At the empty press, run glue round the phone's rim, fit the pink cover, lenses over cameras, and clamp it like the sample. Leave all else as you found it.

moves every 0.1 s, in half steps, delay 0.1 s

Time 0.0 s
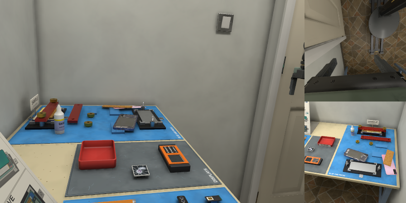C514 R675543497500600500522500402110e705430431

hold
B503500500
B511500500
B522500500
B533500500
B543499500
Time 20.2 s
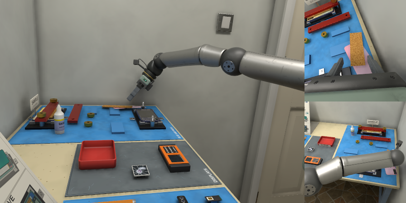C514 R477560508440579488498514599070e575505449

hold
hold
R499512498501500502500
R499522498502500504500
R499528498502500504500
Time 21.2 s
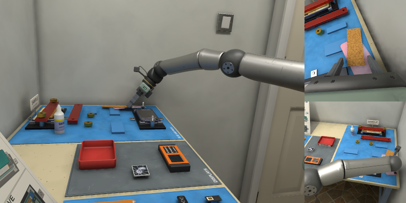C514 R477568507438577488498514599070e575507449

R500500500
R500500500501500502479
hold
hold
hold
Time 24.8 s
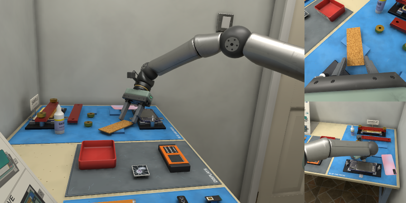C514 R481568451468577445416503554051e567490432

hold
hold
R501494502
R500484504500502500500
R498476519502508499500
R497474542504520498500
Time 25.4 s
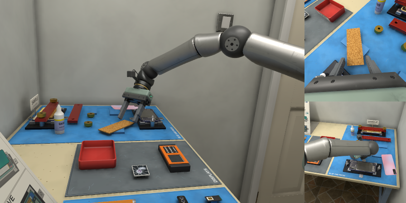C514 R481565452467578446416503555060e568488432

R495480570504534498540
R493488593504548500500
R490492608503558501500
R489492615500562504500
R490494617497560508500
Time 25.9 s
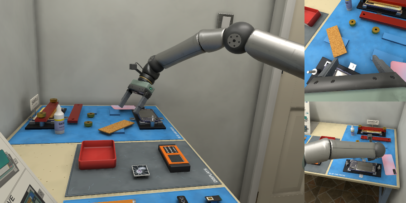C514 R479561476449579466446501584100e572486437

R491496615496554511500
R491500607497542508500
R493506598498526505500
R495508579500512504500
R498508553
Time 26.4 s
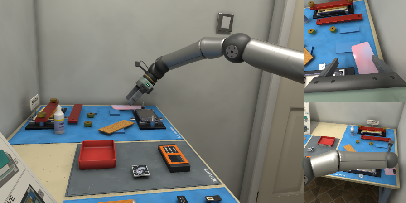C514 R477561505435575487482502598100e575502449

R498506528
R499504512
hold
hold
hold
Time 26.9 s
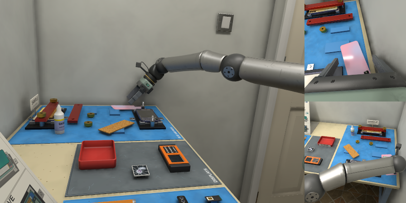C514 R477562511434574487483501598100e577511452

R496510497498496505497
R495518494497494513500
R496526496496494515500
R496524496497494513500
R497526499499496507500
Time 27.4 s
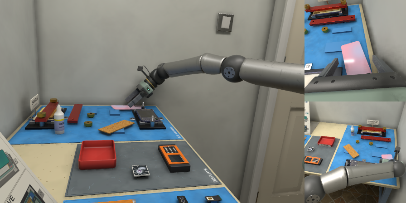C514 R476567510428567483478502598100e578514454

R499514498
R499506498
R500504500
hold
R500498500500500500473
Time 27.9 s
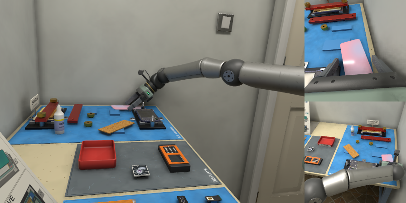C514 R475569510427566482477501597097e578515454

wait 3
R500500500500500500497
R500500500500500500497
R500500500500500500497
R500500500500500500497
R500500500500500500497
R500498500500500500497
R500490500500500500497
R500480500500500500497
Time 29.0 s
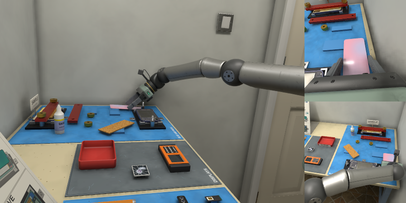C514 R475569510427566482477501597073e578515454

R500472500500500500497
R500464496500498500497
R501454484501494497497
R500450469503488496497
R498452443504476494497
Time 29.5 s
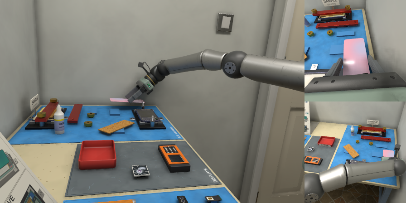C514 R475557506429567479473501596073e578505452

R500458420505468493500
R498470403505462493500e477452458
R501480394504458494500
R499496391502456495500
R499500391501456497500
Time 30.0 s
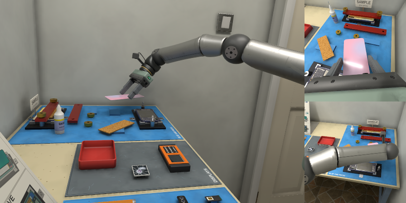C514 R475550479444572459440499580073e572493442

R499512391499458498500
R500520393498460501500
R499528400496468502500
R498536407496478502500
R498544420498488501500
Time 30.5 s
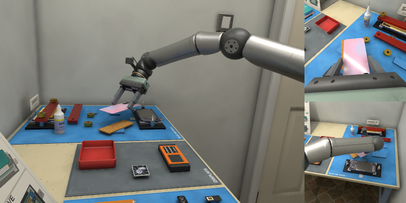C514 R475557451460571442417500556073e567490432

R498546438
R498538461
R497528477500500500497
R500514491500500500497
R501504497
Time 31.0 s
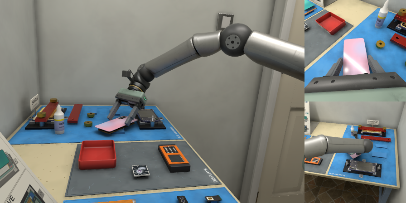C514 R474566440461571441416500555073e565488428

hold
hold
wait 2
R500504500
R500506500
R500508500
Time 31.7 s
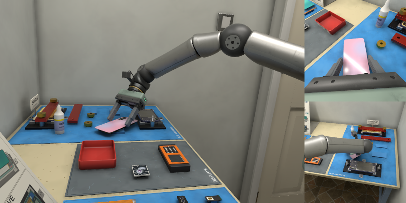C514 R474566440461571441416500555073e565489428

R500508500
hold
R498502501
hold
R501502502
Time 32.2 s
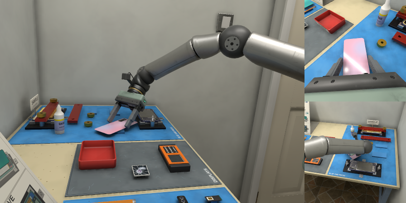C514 R474568440461571441416500555073e565490428

hold
hold
R500500500500500500510
R500500500500500500508
hold
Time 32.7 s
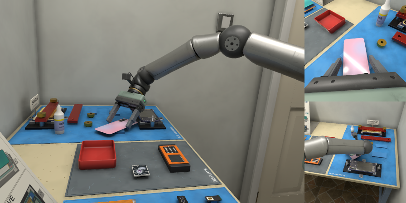C514 R474568440461571441416500555081e565489428

hold
hold
R496490497500502500500
R488478495499506503500
R464468487497516508500
R440466479493530513475
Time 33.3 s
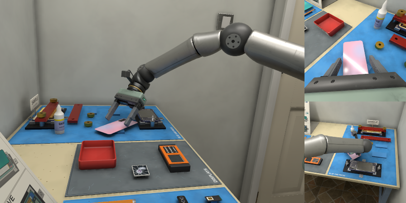C514 R470563439456569443420498560081e566487427

R414468467488542520500e495480473
R398472462481550525500e493488472
R396478463478550527500
R408484468478544527500
R430496477481532521500
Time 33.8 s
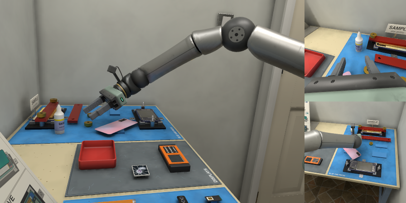C514 R444556429421547459453497588056e564486422

R454500485487520513500
R477500494493510508500
hold
hold
hold
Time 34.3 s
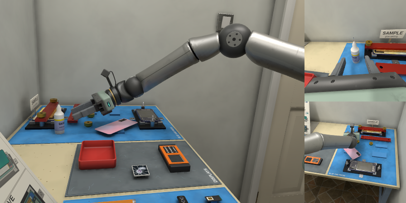C514 R438556427415539464461500592056e562489422

R491504496
R482508491
R474512488
R470514488
R466514486
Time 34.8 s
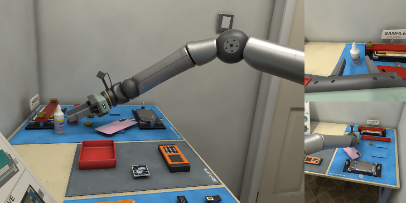C514 R433559425415539464461500592056e559496420

R468514485
R471514488
R477512489
R483508493
R488504495
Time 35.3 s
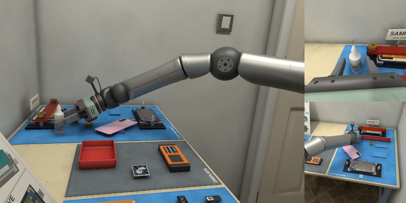C514 R426562422415539464461500592056e556508417

hold
hold
R498500501500500500471
hold
hold
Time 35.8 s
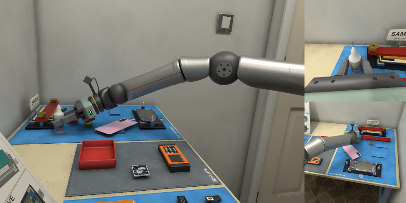C514 R425562422415539464461500592029e556509416

hold
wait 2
R504488503503500501500
R507476505505498502500
R521462514520492508500
R536460527536486513500
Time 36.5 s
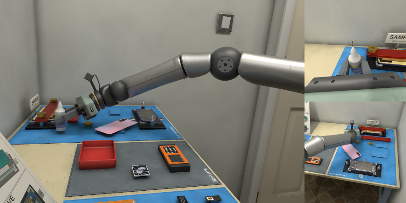C514 R426559422415539464460496591029e556506416

R551462539554478522500
R561474545570472527500e534422523
R567482549580468529500
R567484549582468530500
R568488551582468530500
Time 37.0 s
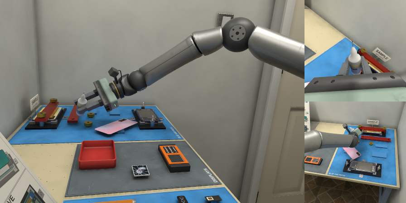C514 R442551434414539468449436558029e564485423

R567490549584466529500
R567492549585466527500
R568496551585466527500e529462508
R568496551585466527500
R568498551584468525500
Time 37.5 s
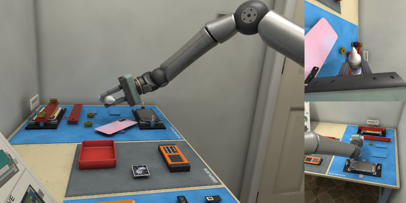C514 R463548449412539473470410468029e576470428

R568498551586468524500
R567502549586466524500
R568506551585466522500
R565506550584468520500
R563508544577472519500
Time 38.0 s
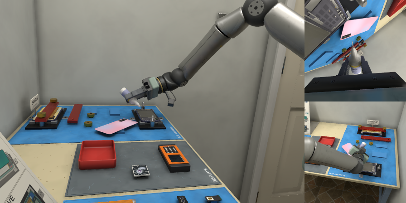C514 R482549464411540478506462408029e582464431

R557514541564476517500
R542514530546482511500
R528512520528488506500
R514506511
R504502503503500501500
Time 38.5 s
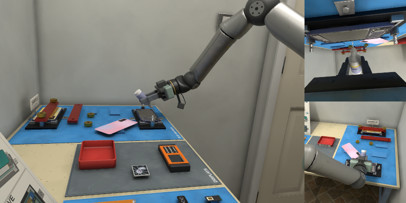C514 R493552471410539480522499402029e584464434

hold
hold
hold
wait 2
R499510503
R499522503
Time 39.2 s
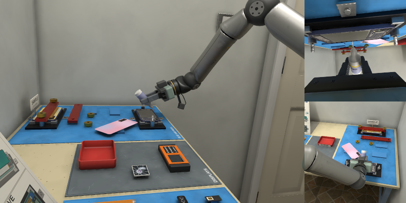C514 R492552471410539480521500402029e584464434

R497520508
R497510513
R496504520
R494502528
R494500532
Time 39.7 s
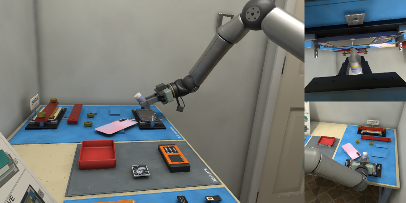C514 R492556474410539480521500402029e583467436

R494500532
R494500532
R493500530
R493498530
R493500530
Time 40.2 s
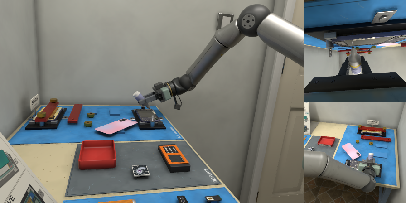C514 R489556484410539480521500402029e582473441

R494500528
R493500521
R490500516
R487500509
R483500502
